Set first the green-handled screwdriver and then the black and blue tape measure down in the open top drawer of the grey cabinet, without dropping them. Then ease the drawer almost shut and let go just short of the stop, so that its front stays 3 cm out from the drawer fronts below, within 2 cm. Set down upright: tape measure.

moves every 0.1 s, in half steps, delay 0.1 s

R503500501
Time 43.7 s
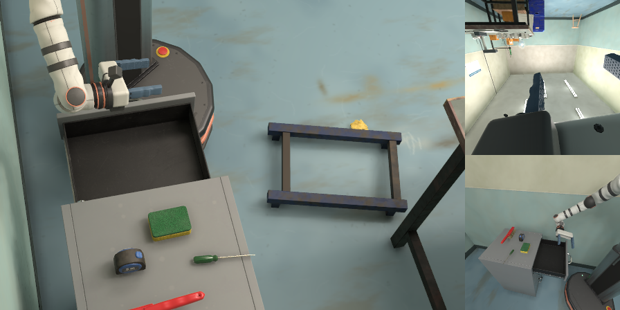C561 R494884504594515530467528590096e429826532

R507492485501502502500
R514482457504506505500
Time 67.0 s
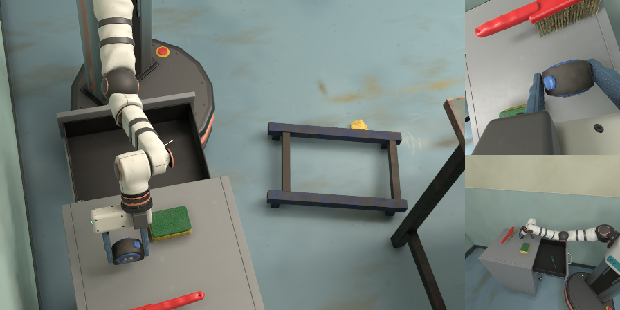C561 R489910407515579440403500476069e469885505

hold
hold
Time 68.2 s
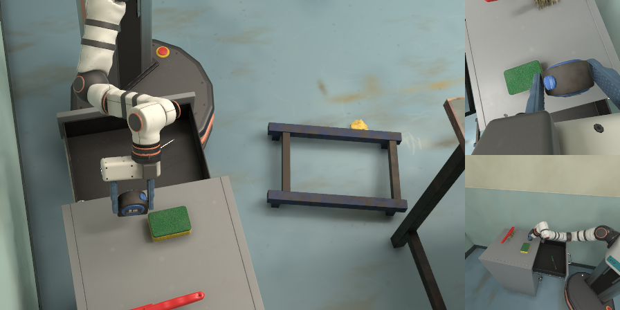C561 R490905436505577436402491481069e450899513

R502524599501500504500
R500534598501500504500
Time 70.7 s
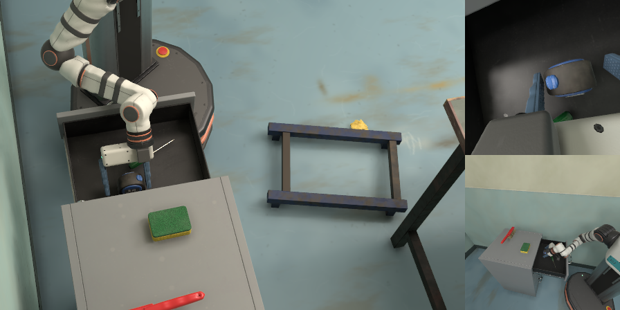C561 R487952470515579440403500476096e425912544

hold
hold
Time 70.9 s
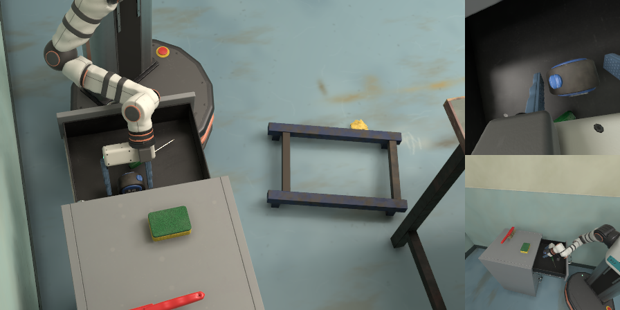C561 R488952470515579440403500476096e427913545

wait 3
R502502499
hold
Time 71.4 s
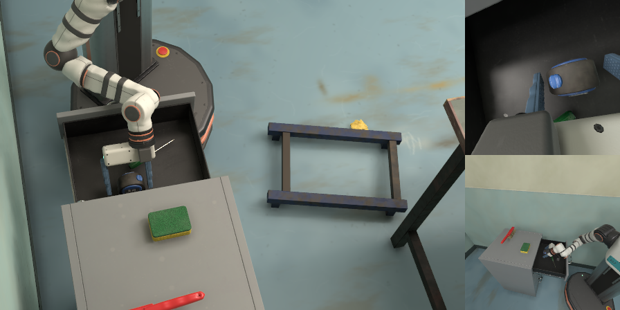C561 R487952470515579440403500476096e427913545

R502502499
hold
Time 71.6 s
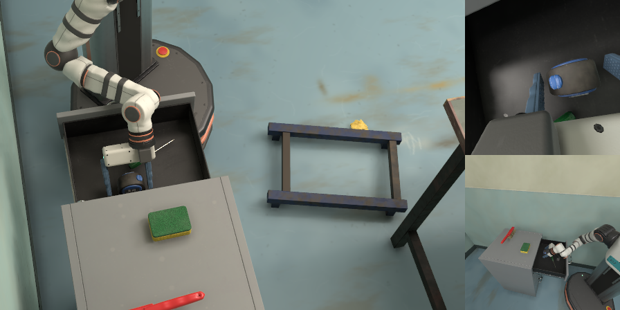C561 R488952470515579440403500476096e427913545

hold
hold
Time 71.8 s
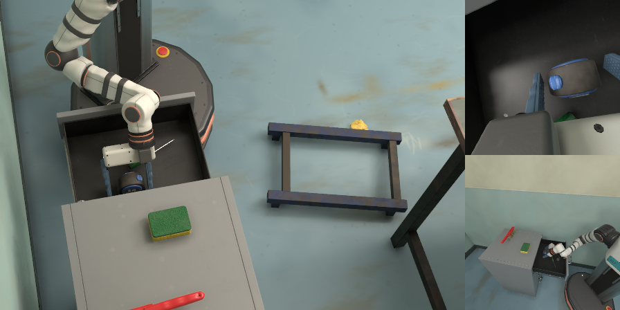C561 R488953470515579440403500476096e427913545

R501494502e497492499
R501484502e497484499
R502474499e500474500
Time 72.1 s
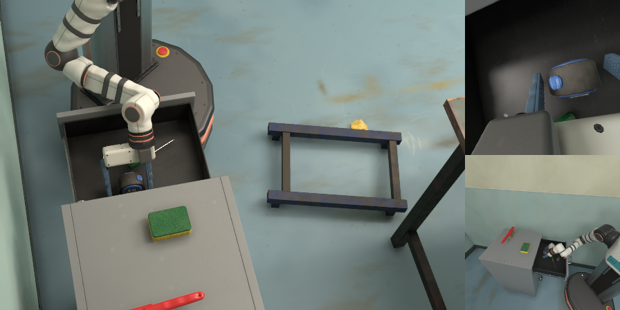C561 R488952470515579440403500476096e427912545

R502464499e500464500
R501456502e497456497
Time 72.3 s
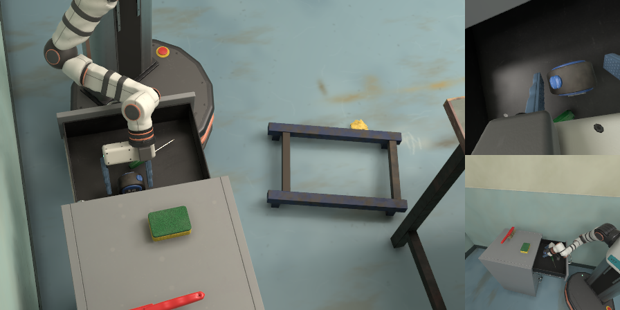C561 R488949470515579440403500476096e427910545

R501448502e490450491
R501452502e493454494
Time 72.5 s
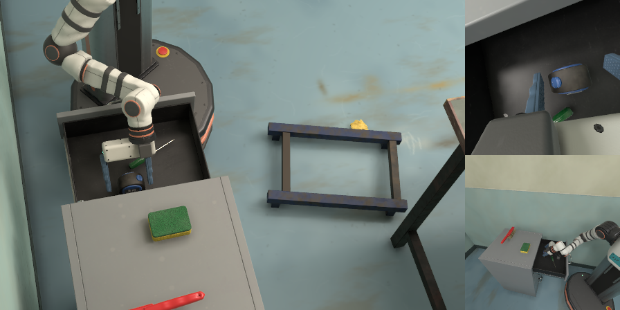C561 R488943470515579440403500476096e426903544

R503458501e499458498
R503460501e500458500
